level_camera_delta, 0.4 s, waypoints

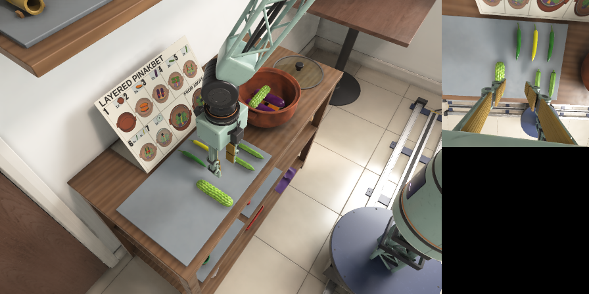R 4 812 524, 2 100 1, 66 -2 76, 58. Camera 1703, 0 81 59, 100 1 0

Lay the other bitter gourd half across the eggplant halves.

R468539450499491502500
